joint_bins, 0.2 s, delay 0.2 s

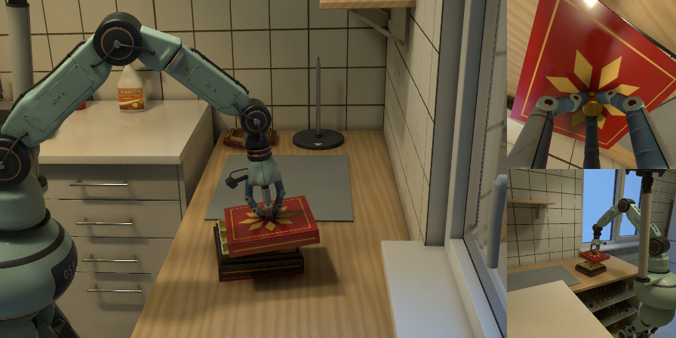R joints -10 36 88 -4 43 -87, 564 98 163, 10 -1 -99, -18 98 -3, 12, tips 0 -14 144, 13 7 145, -11 7 145. Torso joints 294. Base. Camera 682 -1322 876, -10 92 -38, 100 9 -4

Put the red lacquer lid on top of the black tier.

120 126 133 126 127 136 0 128 128 128 128 128 128 128 128 128 128 128 128 128
